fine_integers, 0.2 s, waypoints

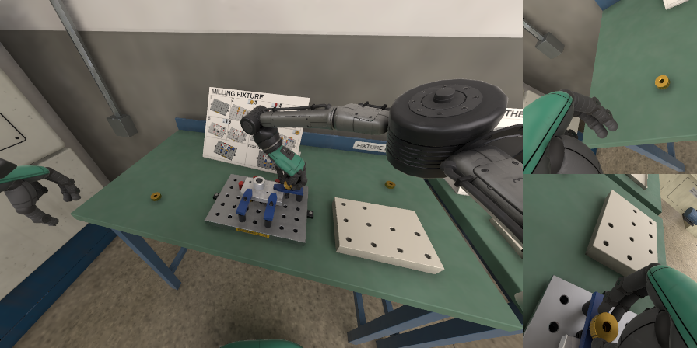R 524 -103 91, 1 0 -100, -42 -91 0, 24, tips 15 26 124, 24 65 125, 5 65 125, -10 43 56, -22 42 51. L 378 421 171, 0 0 -100, -98 -18 0, 50, tips 15 -15 125, 23 -79 126, 6 -79 125, -10 -40 66, -21 -39 60. Base. Head -2 35. Camera 130 -2 472, 75 -2 -66, -3 -100 0
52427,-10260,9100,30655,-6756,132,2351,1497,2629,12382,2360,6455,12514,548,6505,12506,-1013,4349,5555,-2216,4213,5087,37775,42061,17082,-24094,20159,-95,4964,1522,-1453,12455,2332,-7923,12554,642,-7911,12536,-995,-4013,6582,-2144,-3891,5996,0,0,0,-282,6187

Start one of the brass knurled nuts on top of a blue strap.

52349,-10319,8885,31086,-4299,30,2624,1505,2518,12387,2406,6672,12516,554,6709,12511,-1026,4369,5537,-2176,4219,5096,37788,42053,17063,-24131,20140,-23,4957,1525,-1441,12455,2331,-7940,12555,635,-7991,12584,-1007,-3925,6541,-2052,-3880,5904,-35,-21,9,-277,6187
